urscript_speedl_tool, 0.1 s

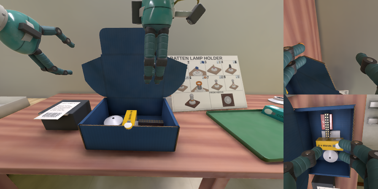R 26 42 239, -2 99 16, -3 16 -99, 26, tips 0 -22 146, 12 21 147, -12 21 147. L -261 5 356, 18 48 86, 9 -88 47, 84, tips 0 51 146, 12 -50 147, -12 -50 147. Base. Head 2 22. Camera 254, 0 38 93, 100 0 0

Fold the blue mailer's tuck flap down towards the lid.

speedl(in_tool([0.008, -0.120, -0.229, 0.47, 0.03, -0.02]), a=5) # right
rq_move(201) # right
set_thumb([0.000, 0.000, 0.000]) # right
set_index([0.000, 0.000, 0.000]) # right
set_middle([0.000, 0.000, 0.000]) # right
speedl(in_tool([0.000, 0.000, 0.000, 0.00, 0.00, 0.00]), a=5) # left
rq_move(85) # left
set_thumb([0.000, 0.000, 0.000]) # left
set_index([0.000, 0.000, 0.000]) # left
set_middle([0.000, 0.000, 0.000]) # left
set_base([0.000, 0.000, 0.00])
set_head([0.00, 0.00])
